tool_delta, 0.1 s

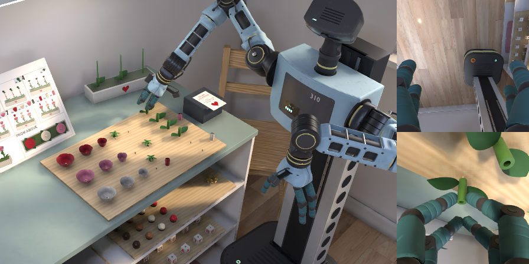R -120 1151 1671, -50 87 5, -10 0 -99, 9, tips 19 -13 130, 19 11 131, -19 6 131, -19 -7 131. L 304 926 948, 0 100 0, -65 0 76, 112, tips 19 66 131, 19 -66 131, -19 -66 131, -19 66 131. Base. Camera 2012, 5 61 79, 100 -8 0

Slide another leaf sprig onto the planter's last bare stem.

R477493476500500500491t500501499i500497499m500496499r500504498 L500500500500500500500 B500500500
